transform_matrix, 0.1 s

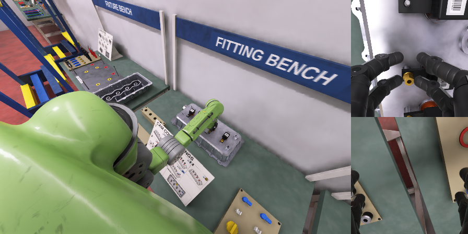R 147 -494 167, 0 0 -100, 42 91 0, 126, tips 18 -74 147, 18 74 147, -18 74 147, -18 -74 147. L 564 129 100, 14 -2 -99, 98 -15 14, 16, tips 18 16 147, 18 -16 147, -18 -17 147, -18 15 146. Base. Head 38 53. Camera 90 45 802, 47 37 -80, 61 -79 0
right matrix: -0.905 0.424 0.001 0.147 0.424 0.905 -0.003 -0.494 -0.002 -0.003 -1.000 0.167; gripper: 0.126; thumb: 0.018 -0.074 0.147; index: 0.018 0.074 0.147; middle: -0.018 0.074 0.147; ring: -0.018 -0.074 0.147
left matrix: 0.156 0.978 0.141 0.564 0.988 -0.155 -0.020 0.129 0.002 0.143 -0.990 0.100; gripper: 0.016; thumb: 0.018 0.016 0.147; index: 0.018 -0.016 0.147; middle: -0.018 -0.017 0.147; ring: -0.018 0.015 0.146
base: 0.000 0.000 0.000
head: 0.662 0.925

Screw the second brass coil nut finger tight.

right matrix: -0.905 0.424 0.001 0.147 0.424 0.905 -0.004 -0.494 -0.002 -0.003 -1.000 0.167
left matrix: 0.030 0.989 0.146 0.563 0.999 -0.028 -0.020 0.130 -0.016 0.147 -0.989 0.099; thumb: 0.019 0.016 0.146; ring: -0.018 0.018 0.147
head: 0.659 0.924
